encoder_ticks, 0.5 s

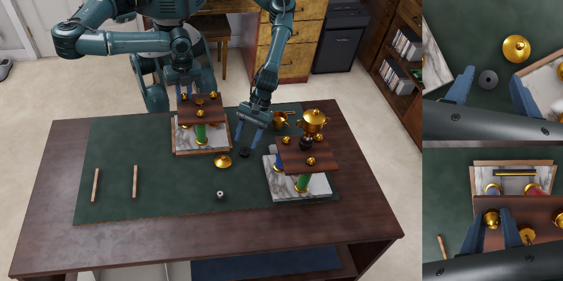R joints 97 43 -99 115 -88 84 -96, 403 -151 174, 1 -1 -100, 21 98 -1, 24. L joints 82 11 -103 59 -78 43 -20, 608 -33 78, 24 -47 -85, -89 -46 0, 53. Torso joints 404. Base. Camera 1184 -499 925, -57 33 -76, 51 86 -1
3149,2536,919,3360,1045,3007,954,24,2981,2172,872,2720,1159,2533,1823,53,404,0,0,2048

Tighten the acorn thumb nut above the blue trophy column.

3176,2534,893,3361,1063,2990,1646,11,2985,2174,872,2725,1159,2535,1826,53,401,0,0,2048
